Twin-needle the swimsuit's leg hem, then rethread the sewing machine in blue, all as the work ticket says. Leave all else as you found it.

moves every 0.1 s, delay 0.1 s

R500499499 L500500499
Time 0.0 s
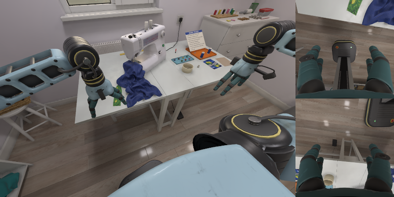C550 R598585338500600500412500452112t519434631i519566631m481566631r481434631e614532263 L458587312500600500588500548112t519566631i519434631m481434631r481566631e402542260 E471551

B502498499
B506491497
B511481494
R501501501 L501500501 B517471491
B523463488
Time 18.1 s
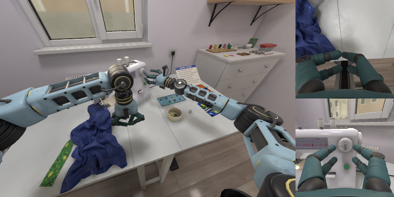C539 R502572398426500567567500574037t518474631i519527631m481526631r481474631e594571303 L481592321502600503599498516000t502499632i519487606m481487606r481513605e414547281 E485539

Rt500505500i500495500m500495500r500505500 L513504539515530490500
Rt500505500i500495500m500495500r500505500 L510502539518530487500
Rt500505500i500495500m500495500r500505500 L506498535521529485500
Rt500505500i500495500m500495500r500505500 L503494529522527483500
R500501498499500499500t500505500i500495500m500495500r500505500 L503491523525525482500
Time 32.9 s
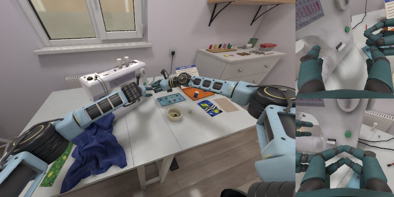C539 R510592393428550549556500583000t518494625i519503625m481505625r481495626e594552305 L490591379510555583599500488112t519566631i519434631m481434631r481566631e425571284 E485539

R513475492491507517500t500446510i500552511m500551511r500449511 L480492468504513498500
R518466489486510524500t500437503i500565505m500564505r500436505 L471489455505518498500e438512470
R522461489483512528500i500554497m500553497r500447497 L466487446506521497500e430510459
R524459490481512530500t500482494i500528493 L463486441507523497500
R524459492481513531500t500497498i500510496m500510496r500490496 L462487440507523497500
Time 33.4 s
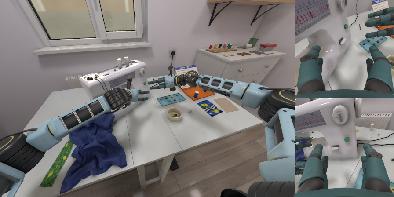C539 R517581390422537551562530573112t518431631i519565633m481565633r481435633e603552297 L480587364529549582594499467112t519566631i519434631m481434631r481566631e400574272 E485539

R523461493481513532500i500502499m500502499r500498499 L460488441506522497500
R521463495481513532500t500502500i500499500m500499500r500501500 L457490443506519497500
R520467496482513532500m500498500 L453491445505517497500
R518470497483513532500t500501500i500499500r500501500 L451493447505514497500
R516472497483514532500i500499500r500501500 L448494449505512497500
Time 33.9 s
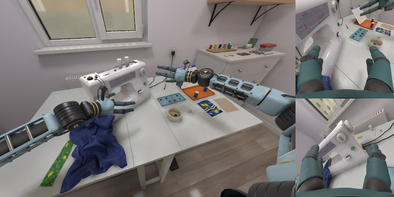C539 R526565388421515559549573547112t518432631i519568632m481568631r481432631e610555290 L463582340553540574582500442112t519566631i519434631m481434631r481566631e378569244 E485539

R515475498484514532500t500501501m500499500 L446496452504509496500
R513477497484514532500t500501500r500501500 L444497455504508495500
R511479497484514532500 L440499464503504493500
R510481497484514532500i500499500 L436501476502500491500
R511482497483514532500t500501500m500499500r500501500 L433504492499495489500
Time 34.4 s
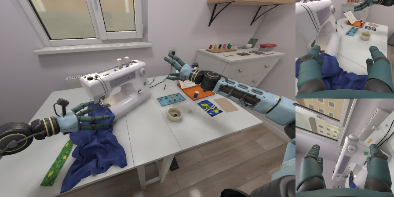C539 R532554388432496573515597520112t518433631i519567632m481567631r481433632e614561285 L441581322564533570574498433112t519566631i519434631m481434631r481566631e372560213 E485539

R512483497484514532500e499531495 L433508508497490488500
R513482496484514533500e497528497 L435511521495486487500
R513483496484514533500e495527499 L437513529494483487500
R514483496484514533500e494522501 L439515532493482487500
R513483495485514533500e493519504 L440515533492482487500
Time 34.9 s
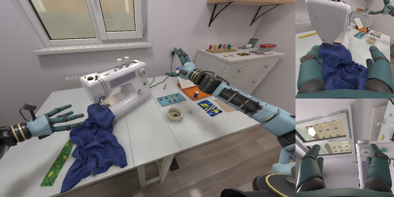C539 R537548387452488587471596497112t518434631i519566632m481566631r481434632e613571283 L414585328557526578582481446112t519566631i519434631m481434631r481566631e373559211 E485539

R513483494485513534500e491517506 L441516535492482487500
R513483493485513534500 L442516537493482487500
R514483492485512534500 L450518541494483488500
R514483492486511534500 L463521548495486490500
R515483491486510535500 L481523552496490494500e507520550
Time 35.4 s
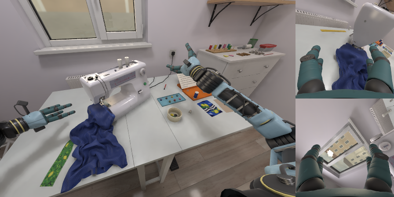C539 R544541385475491596428568488112t518434631i519566632m481566631r481434632e610577286 L391592344543526587586460469112t519566631i519434631m481434631r481566631e373567223 E485539

R517483490486510535500 L499523553e510517553
R519482489486510535500 L514520548
R521481487487511534500 L523516541
R522481487488512532500 L526511534
R520484487490512527500 L526507529
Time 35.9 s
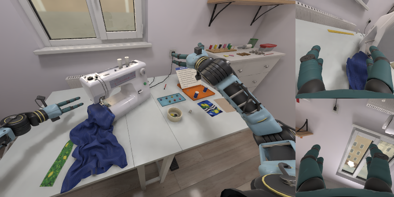C539 R551534381491502600403522491112t518434631i519566632m481566631r481434632e604580291 L392601364539526588586456475112t519566631i519434631m481434631r481566631e378572241 E485539

R515488490492510519500 L525503526500499500500
R509493494 L524502524
R504497497498503504500 L524500523
L523500522
R501499499 L523500522
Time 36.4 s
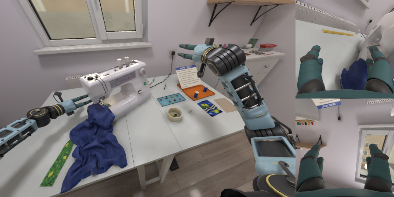C539 R556531378501510600400500501112t518434631i519566632m481566631r481434632e601580294 L402603375538527589587456476112t519566631i519434631m481434631r481566631e383574251 E485539

L523500522
L518499520
L511496517
L502494512
L496493509
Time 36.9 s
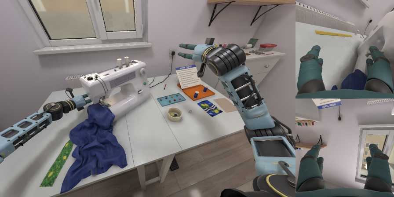C539 R556531378501510600400500501112t518434631i519566632m481566631r481434632e601580294 L409602383538527589587456476112t519566631i519434631m481434631r481566631e387574258 E485539

L494492507
L492490506
L493490505
L493488505
L494489504
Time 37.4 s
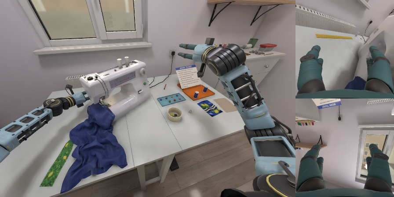C539 R556531378501509600400500501112t518434631i519566632m481566631r481434632e601580294 L407599386538527589587456476112t519566631i519434631m481434631r481567631e389573262 E485539

L496489503r500498501
L497492502r500497501
hold
Lr500499500
Lr500501500
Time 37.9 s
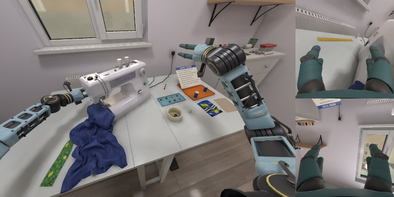C539 R556531378501509600400500501112t518434631i519566632m481566631r481434632e601580294 L405596388538527589587456476112t519566631i519434631m481434631r481566631e390571263 E485539

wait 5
R501499499
hold
hold
L500502495t500487501i500512500m500512500r500488500
L497504490
L487504480t500489499i500510499m500511499r500490499
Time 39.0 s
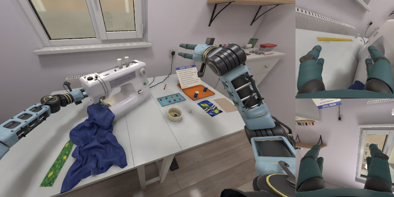C539 R557531378501509600400500501112t518434631i519566632m481566631r481434632e601580294 L405596388538527589587456476103t519559632i519440632m481440632r481561632e390571263 E485539

L476502471t500497499i500509499m500509499r500491499
L469500464t500496500i500503500m500504500r500497500
L466499461i500504500m500504500r500496500e479497466
L468498458499502501500t500490501i500512501m500513501r500488501
L473496456497504503500t500499500i500502500m500501500r500498500
